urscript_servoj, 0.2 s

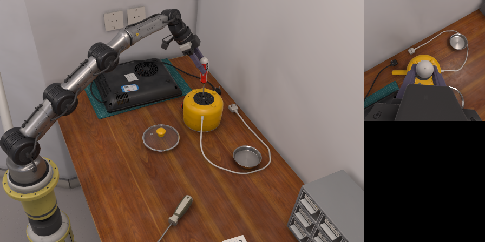R joints -19 59 -2 31 -25 70 60, 696 140 1028, 47 -26 -84, -58 -81 -7, 32. Camera 56 -957 1934, 33 65 -69, 90 -42 3
servoj([-0.3343, 1.0246, -0.0294, 0.5485, -0.4420, 1.2288, 1.0444])
rq_move(152)

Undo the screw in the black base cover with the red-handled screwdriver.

servoj([-0.3344, 1.0196, -0.0247, 0.5567, -0.4437, 1.2205, 1.0479])
rq_move(255)
